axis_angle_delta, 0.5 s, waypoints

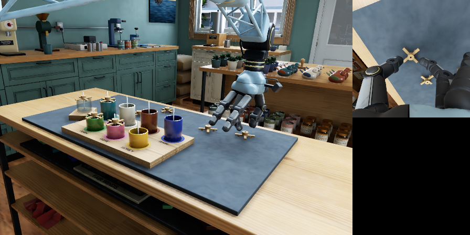R 821 -347 64, -3 1 -100, -94 34 3, 40, tips 0 -33 176, 30 125 157, 0 31 178, -30 125 157. Camera -6 -642 365, 77 54 -32, 58 -81 3

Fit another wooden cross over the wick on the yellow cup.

position: 0.0 0.0 -2.4; rotation: -0.08 0.71 -0.70 0.7; gripper: 0.2; thumb: 0.0 1.3 0.0; index: 0.0 0.1 0.0; middle: 0.0 -1.6 -0.1; ring: 0.0 0.0 0.0
